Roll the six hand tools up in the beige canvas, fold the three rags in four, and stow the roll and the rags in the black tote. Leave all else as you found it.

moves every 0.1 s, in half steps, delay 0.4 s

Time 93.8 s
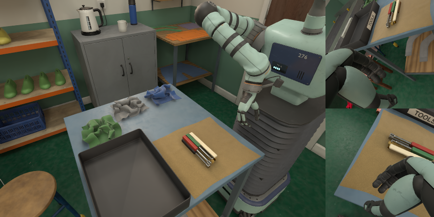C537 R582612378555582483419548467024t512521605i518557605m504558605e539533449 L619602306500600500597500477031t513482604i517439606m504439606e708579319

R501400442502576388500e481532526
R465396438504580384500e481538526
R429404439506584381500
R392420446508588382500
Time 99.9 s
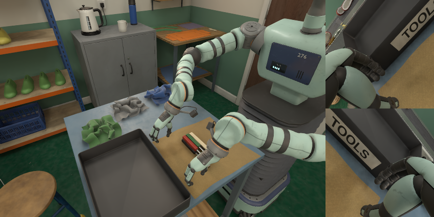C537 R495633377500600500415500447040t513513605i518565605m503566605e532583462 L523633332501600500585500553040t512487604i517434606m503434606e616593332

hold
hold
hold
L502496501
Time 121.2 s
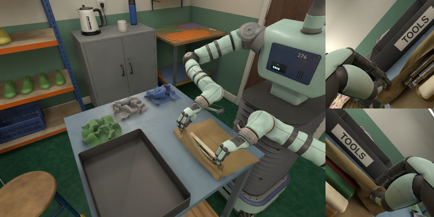C537 R516631389461589475425454453000t513537602i519545605m504542604e534595484 L544630345461589475575546547000t513457601i519460604m504460604e642610326

hold
Lt505481488m500507496
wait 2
R505496503499500502500 L507496504499498502500
R508498505 L514498508t505483489
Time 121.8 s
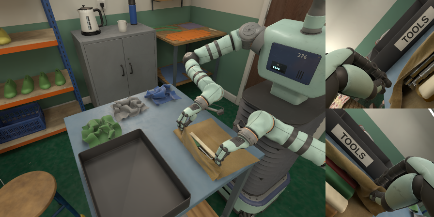C537 R516631389461589475425454453000t513537602i519545605m504542604e534595484 L544630345461589475575546547000t512455600i518461604m504462603e642610326

R506498506499500502500 L512498507499500502500
Lt505485491i498514492m501505497
Lt503492495i499509496m501502499
Lt501500499i500504499m501500500
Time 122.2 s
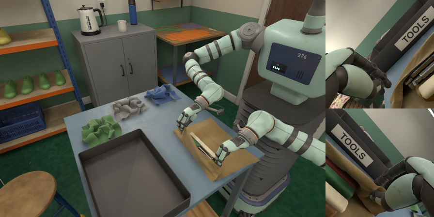C537 R517631390460588475425453453000t513537602i519545605m504542604e535595485 L545631346460588475575547547000t512453599i518461603m503462603e642611327

L500496500501500498500t501507502i502500501m500498501
R502496501 L498496496503500495500t500509503i503494504m500498502
L494498494505500492500t499509503i502494503
L493500493506500490500t498508502i501498501
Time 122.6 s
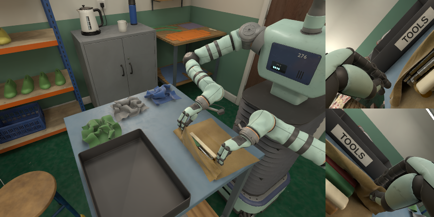C537 R517631390460588474425452454000t513537602i519545605m504542604e535596485 L545631346460588475575548547000t511453599i516461603m503462603e643611327

L493498493507500488500i501499501
L494498494507500488500i501498501
L494498494506500490500t497507502i501498501
L493498493506500490500i501498501
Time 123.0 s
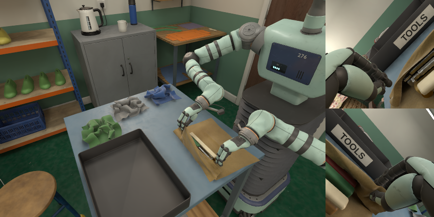C537 R517631390460588474425453454000t513537602i519545605m504542604e535596485 L545631346463590477576544548000t512456599i519460605m503462604e642610327

L494500494507500488500t497507502i502498501m499496502
L494502494506500490500t497507501
L493502496507500493500t496507501
L495504497505500492500
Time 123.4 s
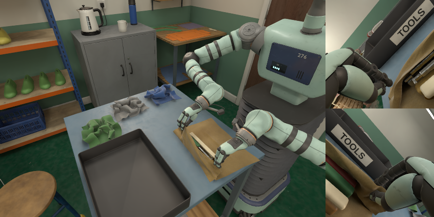C537 R517631390460588474425453454000t513537602i519545605m504542604e535596485 L543631344471594481580534550000t512457598i520460605m503463604e639608326

L495506497504500493500i501497501
L496508495504500493500t496506502
L498508496504500493500
L498510499t496506502
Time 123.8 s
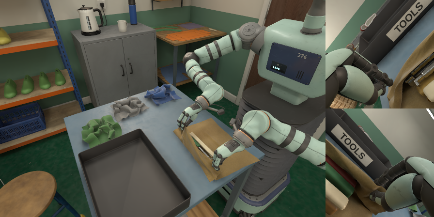C537 R517631390460588475425453454000t513537602i519545605m504542604e535596485 L541633343479597487582525552000t512458597i521460605m503463604e636607327

L500510500501500498500
L502510501t498497499i499506498m500499500e498496499
L503510502t500486494i496514494m501503497
L503508502t502481490i496517491m501506495
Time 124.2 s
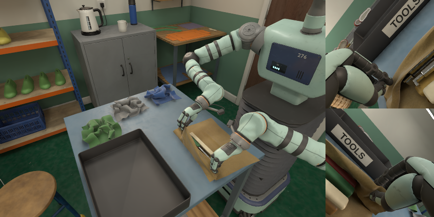C537 R517631390460588474425453454000t513537602i519545605m504542604e535596485 L540635342485598490583518552000t512458597i522458606m503462604e634606327

L502506501t503482491i499517491m501506496
Li502517490
Lm501508495
Lt504484491
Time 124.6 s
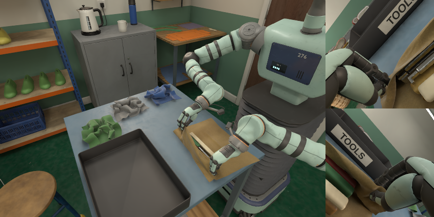C537 R517631390460588474425452454000t513537602i519545605m504542604e535595485 L540638342485598490583518552000t512456597i519460605m503462603e634606327

Li500517490
Lt505484491i500515491
hold
L502494501t506485492i499513492
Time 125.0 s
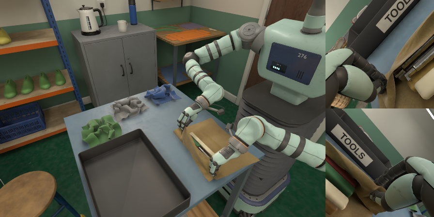C537 R517631390460588474425453454000t513537602i519545605m504542604e535595485 L540639342485598490583518552000t511454598i516461604m503460604e635606327

hold
hold
Lt505485491
hold
L503498502
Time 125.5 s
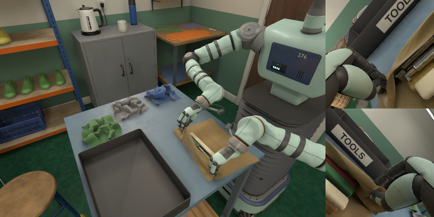C537 R517631390460588474425453454000t513537602i519545605m504542604e535595485 L540639342485598490583518552000t511452598i517464602m503460604e634606327

L508498505
L512496507
L512496507
L514498508
L514498508
L513496506
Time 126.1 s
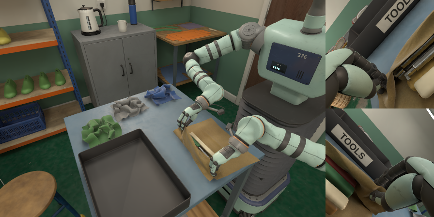C537 R517631390460588474425453454000t513537602i519545605m504542604e535595485 L541639342485598491583518552000t511452598i517463603m503460604e635606327

L513496506
L514498508
L514498508
L512496507
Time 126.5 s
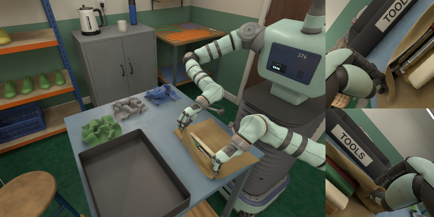C537 R517631390460588474425453454000t513537602i519545605m504542604e535595485 L543639344485598490583518552000t511452598i517463603m503460604e636608327

L512496507
L510498506
hold
hold
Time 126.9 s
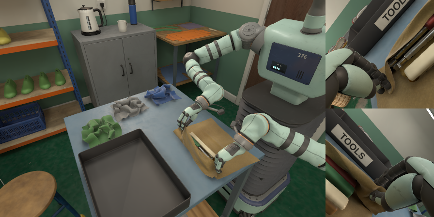C537 R517631390460588474425453454000t513537602i519545605m504542604e535595485 L546639345485598490583518552000t511452598i517463603m503460604e638609327

hold
hold
L507496504
L512496507
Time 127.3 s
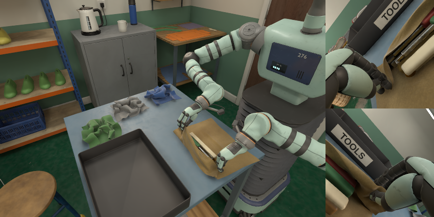C537 R517631390460588474425453454000t513537602i519545605m504542604e535595485 L547639346485598490583518552000t511452598i517463603m503460604e639609327

L514498508
L514498508
L515498507
L513498506
L512498507e503498495
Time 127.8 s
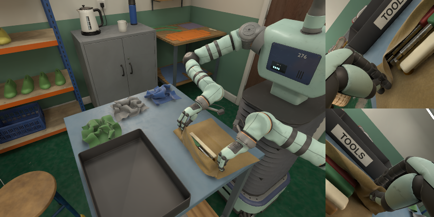C537 R517631390460588474425453454000t513537602i519545605m504542604e535595485 L549639347485598490583518552000t511452598i517463603m503460604e640610327

L514498508
L514496508
L515496507t503492496i499509494m501506497
L515498507t502499500i500504496m501504498
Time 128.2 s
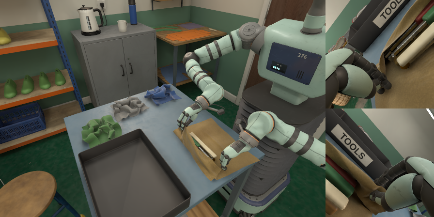C537 R517631390460588474425453454000t513537602i519545605m504542604e535595485 L551639349485598490583518552000t511452598i517463603m503460604e642611328

L514498508t501506505i501499499m501501500
L512498507t500512506i501496501m501500500
L510498506t499511505m501500500
L508496505t499510504i501499501
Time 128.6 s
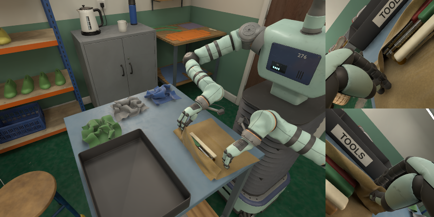C537 R517631390460588474425453454000t513537602i519545605m504542604e535596485 L554639350485598490583518552000t511452599i517463602m502460604e643611327

hold
Lt498509503
hold
Lt497509502
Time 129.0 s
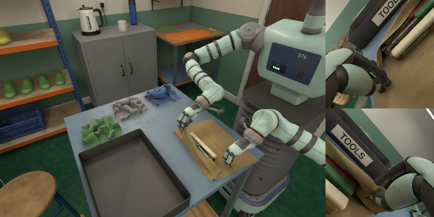C537 R517631390460588475425453454000t513537602i519545605m504542604e535596485 L556639351485598490583518552000t512453601i519459603m503458605e644612327

L502496501t497510503i501499501
L500488500501500498500t496519504i502490503m499491501
L500476500503500495500t496530505i503478504m499481502
L501466498504500493500t497535504i502471501m499473501
L497460498506500490500t499526500i500478499m501482499
L488456497508500486500t501514499i498488498m501488498
L480458497511500483500i498496499e453468499
